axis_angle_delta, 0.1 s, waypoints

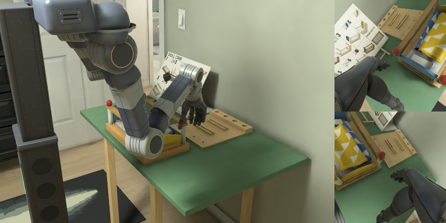R 432 -5 204, -26 -2 -97, 80 55 -23, 96, tips 15 -12 123, 21 106 124, 4 106 125, -13 107 121, -28 104 102. L 377 581 215, -26 -2 -97, -92 32 24, 96, tips 15 12 123, 21 -105 125, 4 -107 125, -13 -107 122, -28 -104 102. Base. Camera -198 -1054 783, 42 82 -40, 89 -46 0

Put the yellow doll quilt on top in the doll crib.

right position: 0.3 -1.8 -0.7; rotation: -0.03 -0.32 0.95 0.2; thumb: 0.0 0.0 0.0; index: 0.0 0.1 -0.1; middle: 0.0 0.1 0.1; ring: 0.0 0.0 0.0; little: 0.0 0.0 0.0
left position: 0.1 1.7 -0.2; rotation: -0.26 -0.35 -0.90 1.1; thumb: 0.0 -0.1 0.0; index: 0.0 -0.1 0.0; middle: 0.0 0.1 0.0; ring: 0.0 0.1 0.1; little: 0.0 0.0 0.0
base: 0.0 0.0 0.0
